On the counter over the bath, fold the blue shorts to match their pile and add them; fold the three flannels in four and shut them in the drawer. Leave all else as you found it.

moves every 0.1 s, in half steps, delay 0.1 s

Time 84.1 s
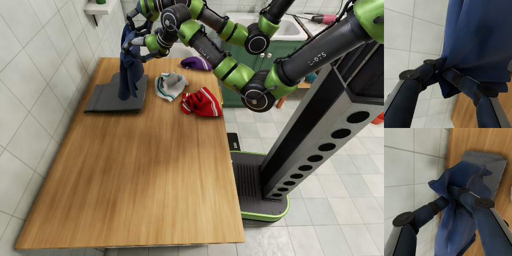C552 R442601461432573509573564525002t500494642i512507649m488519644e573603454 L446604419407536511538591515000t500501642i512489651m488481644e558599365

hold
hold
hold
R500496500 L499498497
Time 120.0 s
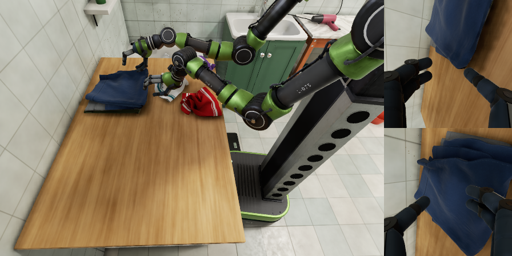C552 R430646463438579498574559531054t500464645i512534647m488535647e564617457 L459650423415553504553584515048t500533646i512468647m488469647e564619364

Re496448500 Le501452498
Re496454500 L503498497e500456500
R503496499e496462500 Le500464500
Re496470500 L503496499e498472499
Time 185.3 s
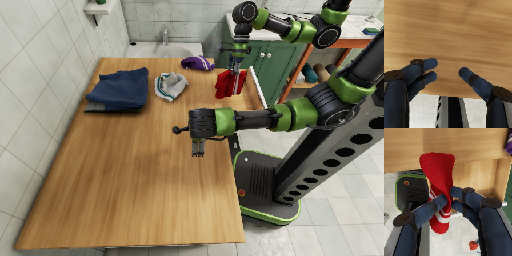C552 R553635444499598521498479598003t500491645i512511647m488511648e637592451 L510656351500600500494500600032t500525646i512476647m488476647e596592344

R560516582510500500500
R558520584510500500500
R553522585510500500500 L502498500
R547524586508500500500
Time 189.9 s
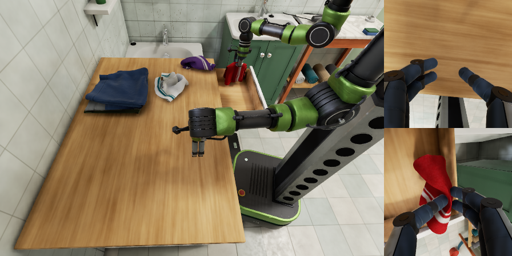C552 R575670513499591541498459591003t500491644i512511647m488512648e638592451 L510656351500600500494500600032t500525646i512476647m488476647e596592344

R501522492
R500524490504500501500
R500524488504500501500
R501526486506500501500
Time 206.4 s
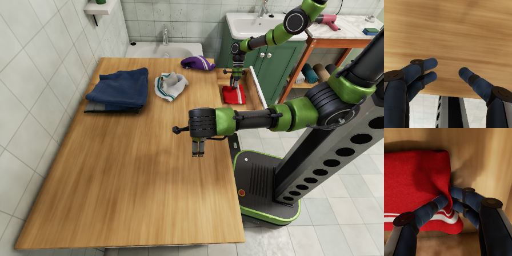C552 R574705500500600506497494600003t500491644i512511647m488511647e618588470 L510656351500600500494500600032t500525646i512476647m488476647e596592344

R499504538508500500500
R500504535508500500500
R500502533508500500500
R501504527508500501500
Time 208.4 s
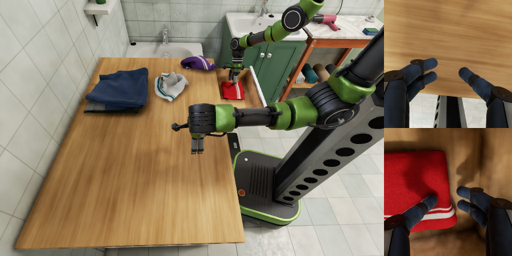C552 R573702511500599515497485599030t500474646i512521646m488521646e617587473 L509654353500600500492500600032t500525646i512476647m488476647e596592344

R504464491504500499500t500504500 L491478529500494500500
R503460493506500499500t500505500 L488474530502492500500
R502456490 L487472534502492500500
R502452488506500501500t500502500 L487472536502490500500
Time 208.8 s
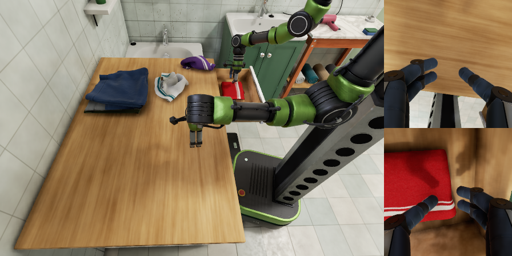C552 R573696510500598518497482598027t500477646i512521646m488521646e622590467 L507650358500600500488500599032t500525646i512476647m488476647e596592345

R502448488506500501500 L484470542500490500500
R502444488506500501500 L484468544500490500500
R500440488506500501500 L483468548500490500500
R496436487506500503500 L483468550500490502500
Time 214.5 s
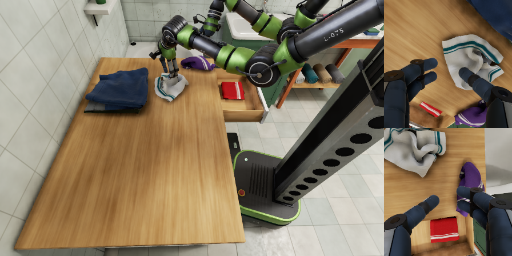C552 R515629485467592521496476597026t500478646i512521646m488521646e611600461 L478641441500600500441500581032t500525646i512476647m488476647e560586378

R502550498e496552501 L502550498e497550504
R502552498e496552501 L502552498e497550504
R500550498e496552501 L502548498e498550502
R500550498e496552501 L502550498e498550502
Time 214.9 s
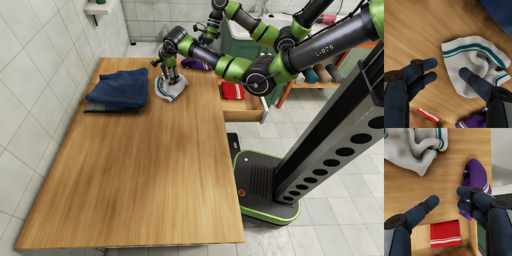C552 R515638485466592521496476597026t500478646i512521646m488521646e611609461 L478650441500600500441500581032t500525646i512476647m488476647e560595378

R500548498e496552501 L502548498e498550502
R502540498e493550503 L502540498e497550504
R502526498e493538503 L502526498e497538504
hold
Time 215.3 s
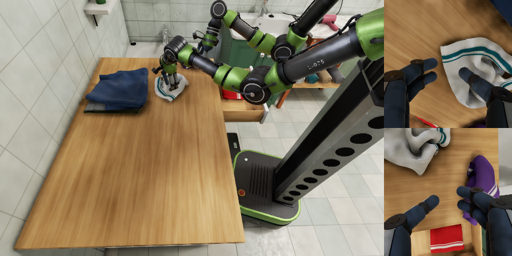C552 R515647485467592521496476597026t500478646i512521646m488521646e610618461 L478658441500600500441500581032t500525646i512476647m488476647e560604378

hold
hold
hold
L502504498
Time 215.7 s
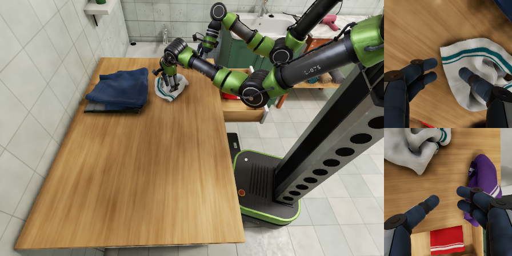C552 R515648485466592521496476597026t500478646i512521646m488521646e610621462 L478660442500600500441500581032t500525646i512476647m488476647e560607378

L502510498
L502516498
L504522499500498500500
L506526499
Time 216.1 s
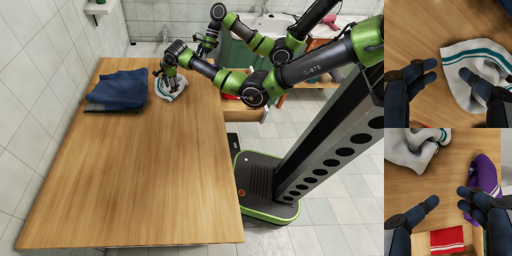C552 R515648485466592521496476597026t500478646i512521646m488521646e610621462 L478662441500600500441500581032t500525646i512476647m488476647e560607378

L507532497
L507534497
L506536499
L508536500
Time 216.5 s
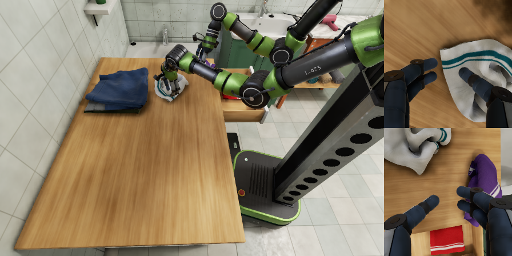C552 R515648485466592521496476597026t500478646i512521646m488521646e610621462 L479667441500600500440500580032t500525646i512476647m488476647e561607377

L506534499
L506530499
L506526499
L506520499
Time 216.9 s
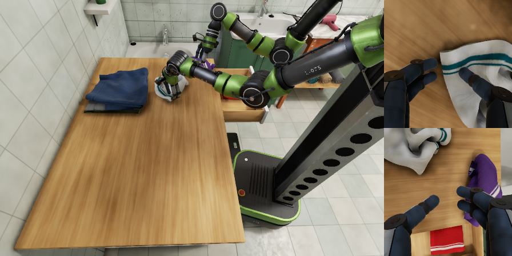C552 R515648485466592521496476597026t500478646i512521646m488521646e610621462 L480673442500600500440500580032t500525646i512476647m488476647e561608378

L504516499
hold
hold
hold
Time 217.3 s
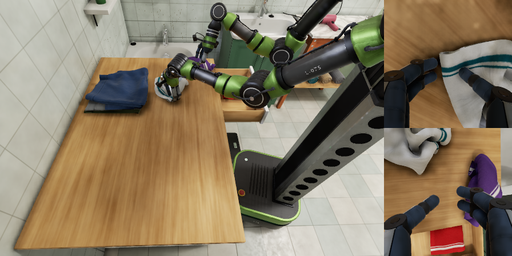C552 R515648485466592521496476597026t500478646i512521646m488521646e610621462 L480676442500600500440500580032t500525646i512476647m488476647e561608378

hold
L502500498
L502502498
hold
L502502498
L502502498
L502504498
hold
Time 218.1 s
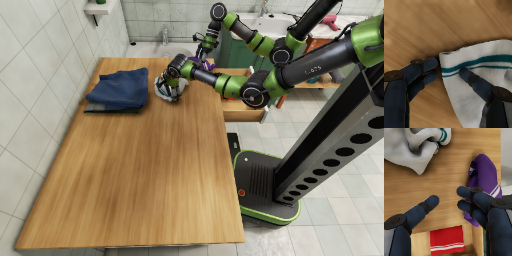C552 R515648485466592521496476597026t500478646i512521646m488521646e610621462 L480676442500600500440500580032t500525645i512476647m488476647e561607378

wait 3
L503504496
hold
hold
Lt500496500i500505500m500505500
hold
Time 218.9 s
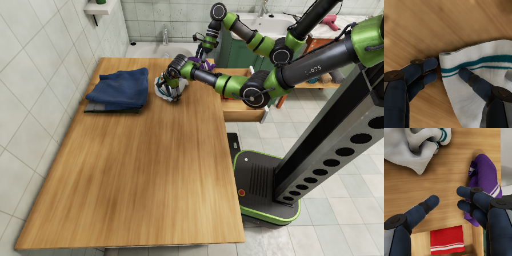C552 R515648485466592521496476597026t500478646i512521646m488521646e610621462 L480677442499600501440499580031t500525645i512476647m488476647e561608378

Lt500496500i500505500m500505500
Lt500496500i500505500m500505500
Lt500496500i500505500m500505500
Lt500496500i500505500m500505500
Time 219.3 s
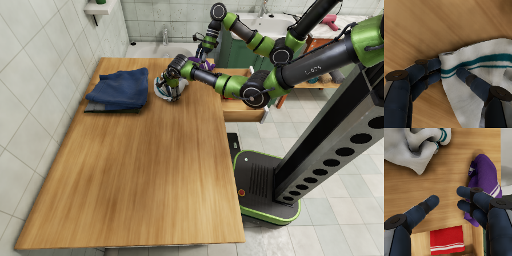C552 R515648485466592521496476597026t500478646i512521646m488521646e610621462 L480677442499600501440499580021t500520645i512482647m488482647e561607378

Lt500496500i500505500m500505500
Lt500496500i500505500m500506500
Lt500496500i500506500m500506500
L503504496t500495500i500506500m500506500
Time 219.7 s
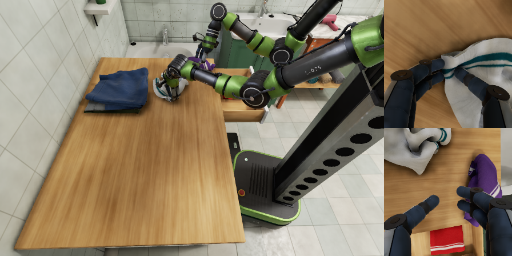C552 R515648485466592521496476597026t500478646i512521646m488521646e610621462 L480677442499600501440499580013t500517645i512487647m488488647e561607378

Lt500499500i500506499m500506499
Li500506499m500507499
L503504496i500506500m500508499
Li500506500
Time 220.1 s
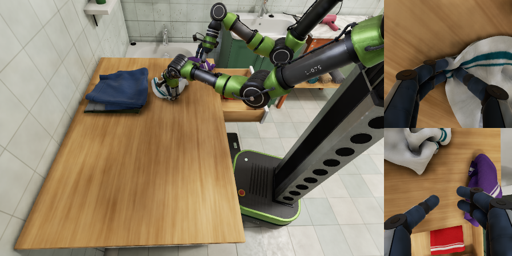C552 R515648485466592521496476597026t500478646i512521646m488521646e610621462 L480677442499600501440499580008t500517646i512493647m488491648e561607378

L503502496498500500500i500506500m500508499
Lt500494498i500505497m500506497
L502504498t500485494i500511494m500513493
L502504498t500477490i500517491m500519490
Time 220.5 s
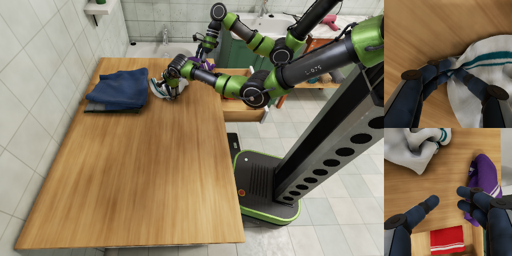C552 R515648485466592521496476597026t500478646i512521646m488521646e610621462 L480677442499600500440500580003t500516645i512497647m488495648e561607378

L502502498t500477489i500517491m500519490
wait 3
L507494497
L511490496
L515486495500500498500
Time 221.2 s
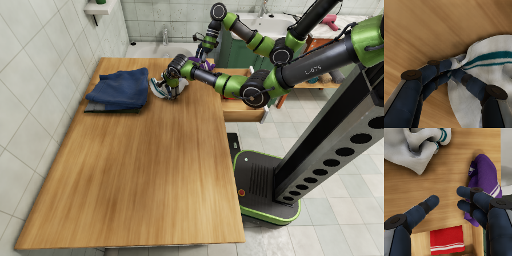C552 R515648485466592521496476597026t500478646i512521646m488521646e610621462 L480677442500600500440500580000t500514644i512497646m488496647e561607378

L518482493
L520482492
L524486492
L530490491
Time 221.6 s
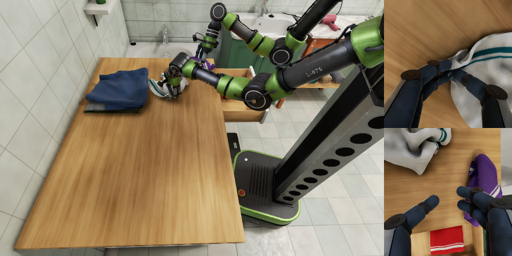C552 R515648485466592521496476597026t500478646i512521646m488521646e610621462 L483674441500600500440500580000t500514644i512497646m488497647e564610376

L532492490500502500500
L537494485
L542494483
L546496482500502500500
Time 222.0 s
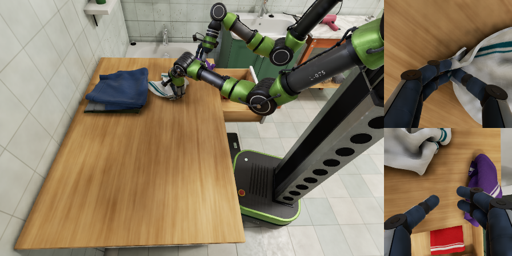C552 R515648485467592521496476597026t500478646i512521646m488521646e610621462 L488673439500600500441500581000t500514644i512497646m488497647e568613374

L550496481500504500500
L553496477
L555496476500504500500
L556496474
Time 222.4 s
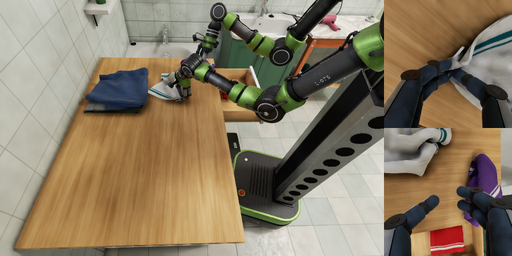C552 R515648485466592521496476597026t500478646i512521646m488521646e610621462 L496672436500600500442500582000t500514644i512497646m488497647e575617369

L556496472500504500500
L553498467500504498500
L549500464500504498500
L546500460500504500500
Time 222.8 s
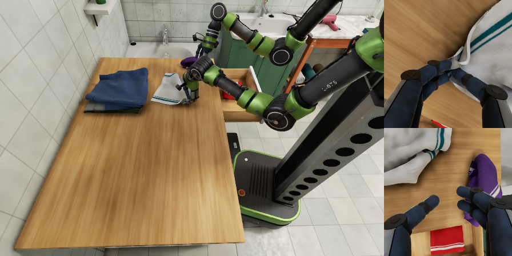C552 R515648485466592521496476597026t500478646i512521646m488521646e610621462 L505672431500600500444500583000t500514644i512497646m488497647e583621363

L545498456500504500500
L544498451500506500500
L544498447
L543500443498506500500
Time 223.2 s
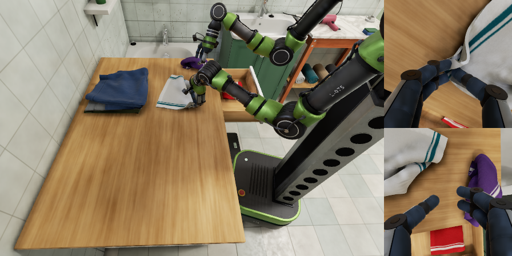C552 R515648485466592521496476597026t500478646i512521646m488521646e610621462 L513672424500600500446500584000t500514644i512497646m488497647e591624357

L540500440
L534500439500506500500
L530500438
L524498439500506500500
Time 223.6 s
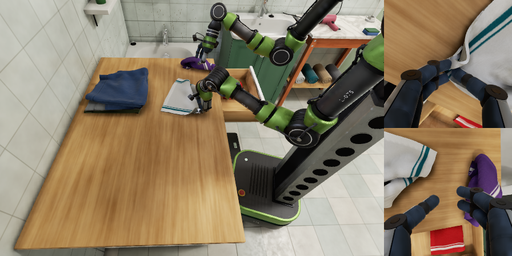C552 R515648485466592521496476597026t500478646i512521646m488521646e610621462 L519672414500600500449500586000t500514644i512497646m488497647e599625350

L519498441
L515498442500506500500
L513500441500506500500
L511500443500506500500
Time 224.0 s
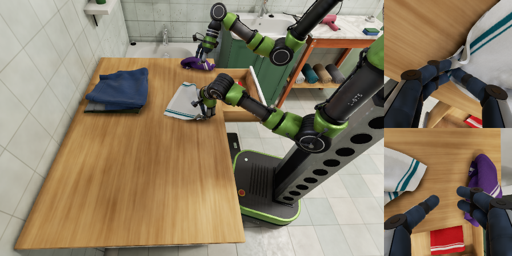C552 R515648485466592521496476597026t500478646i512521646m488521646e610621462 L523672404500600500451500587000t500514644i512497646m488497647e606626346

L510500445498506500500
L510498447
L508498449498504500500
L507498450500506500500
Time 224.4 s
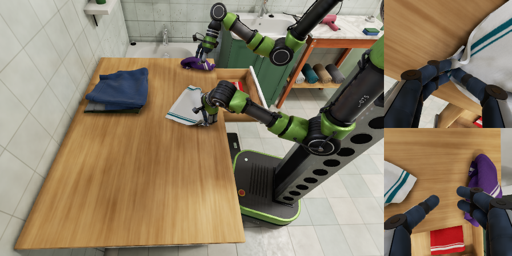C552 R515648485466592521496476597026t500478646i512521646m488521646e610621462 L524672395500600500454500589000t500514644i512497646m488497647e611626344

L507500452500506500500
L506500454
L506500458500504500500
L505498460500504500500
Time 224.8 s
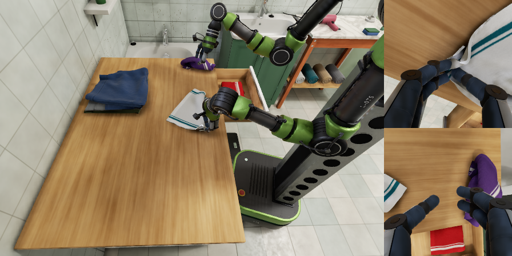C552 R515648485466592521496476597026t500478646i512521646m488521646e610621462 L525672386500600500457500590000t500514644i512497646m488497647e614626343

L505498464500504500500
L504498468
L503500472498504500500
L502500476
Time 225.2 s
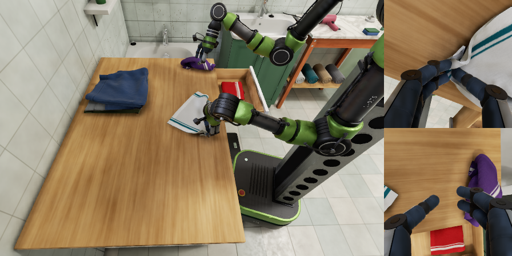C552 R515648485466592521496476597026t500478646i512521646m488521646e610621462 L526672380500600500458500591000t500514644i512497646m488497647e616625343

L502500478
L503498486500502500500
hold
hold
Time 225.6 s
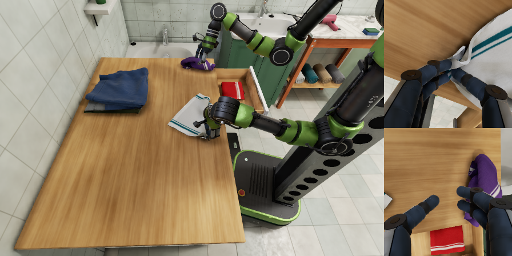C552 R515648485467592521496476597026t500478646i512521646m488521646e610621462 L526672376501600499460501592000t500514644i512497646m488497647e617625343

L502500498
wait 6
R503498496499502504500t500497500i500503500m500503500 L502502500t500481491i500514492m500515492
R503498494499502508500 L502506500t500493497i500500497m500501497
R504498491497504506500 L502508500t500506501i500485500m500485500
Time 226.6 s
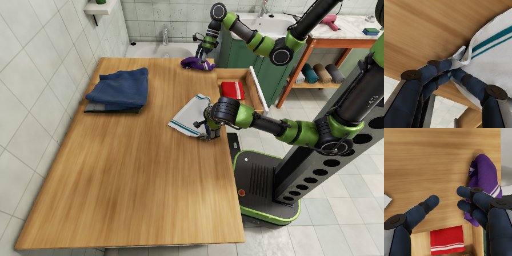C552 R515648485466592521496476597027t500478646i512522646m488522646e610621462 L526672376501600500460501592000t500514644i512497646m488497647e617625343

R502500488494506499500 L502506500t500511501i500482500m500480500
R501500484493506495500 L502500498t500514502i500479501m500480501
R501500482493508495500 L501494496t500508501i500488501m500489501
R502500480493508497500 L501484494t500503500i500495500m500496500
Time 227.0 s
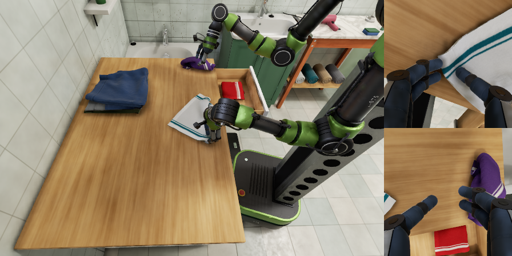C552 R515649483466592520500479598032t500475646i512524646m488524646e611621461 L526673376501600500460501592025t500522645i512481646m488480647e617625343

R504500478492510499500 L501476494
R504500476490512498500 L498470498500502500500
R505502474490514498500 L494468501502506500500
R503502472490514498500 L489462504502510500500
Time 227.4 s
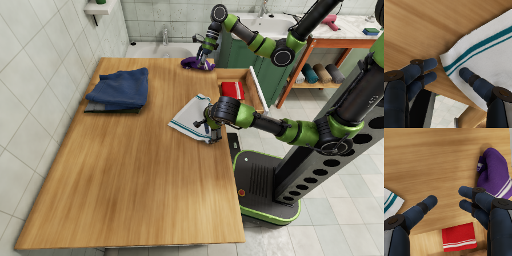C552 R516649479469593517505484599032t500475646i512524646m488524646e611622460 L526670375501600500460501592033t500525645i512476646m488476647e617625343

R504504470490514498500 L485458505502514500500
R504504468489514496500 L480458508500516502500
R504506466489516496500 L476460510500518502500
R504508466489516496500 L471468513500520500500
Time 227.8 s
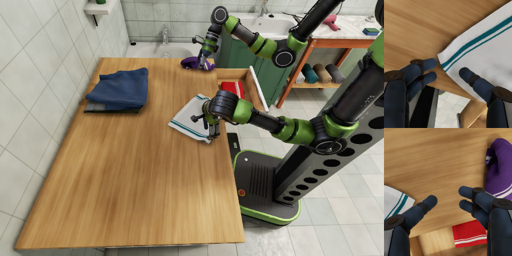C552 R516650474472595514513489599032t500475646i512524646m488524646e612622459 L523664376500600500467500594033t500525645i512476646m488476647e612626344

R504508466489518496500 L469478515500524500500
R504508466489518494500 L464488518500526500500
R505508464489518494500 L462492519500526500500
R507510465491518492500 L457492523500528500500
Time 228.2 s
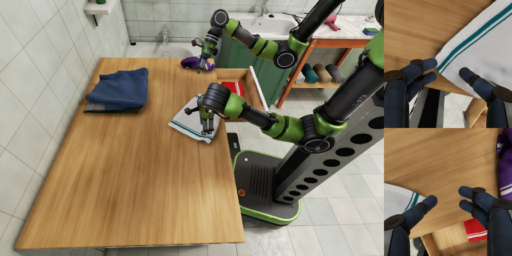C552 R516651469476596510523496597032t500475646i512524646m488524646e613622458 L518659379500600500480500598033t500525645i512476646m488476647e603626346

R507510465491518492500 L455492524500528500500
R507512465491518492500 L452492528500530500500
R506512467491518492500 L450492527500530500500
R506514467491516492500 L450494529500532500500
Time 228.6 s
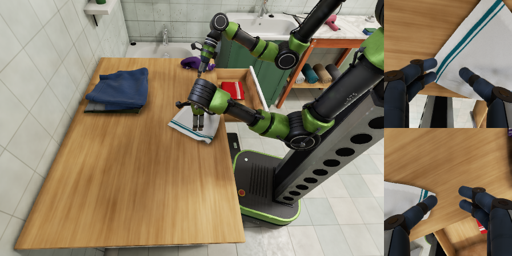C552 R517653463481598507533499594032t500475646i512524646m488524646e614623457 L510658383500600500497500600033t500525645i512476646m488476647e592625348

R506514467491516492500 L450494529502532500500
R506516467494516491500 L452496528502532500500
R506518469494516491500 L452496526500530502500
R507518471494516491500 L455500524500528502500
